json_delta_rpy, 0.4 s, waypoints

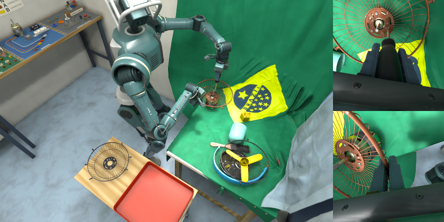R 399 -43 848, 30 33 -89, -61 -65 -45, 5. L 490 71 975, 0 0 -100, 26 96 0, 29. Base. Camera 340 -892 1820, -12 61 -78, 99 15 -4

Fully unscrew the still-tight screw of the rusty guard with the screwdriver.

{"right": {"position": {"x": -0.1, "y": 0.1, "z": 0.8}, "rotation": {"roll": 0.5, "pitch": -0.5, "yaw": 0.2}, "grip": 0.00}, "left": {"position": {"x": -0.1, "y": -0.5, "z": -3.0}, "rotation": {"roll": 0.2, "pitch": 0.4, "yaw": 54.6}, "grip": 0.00}}
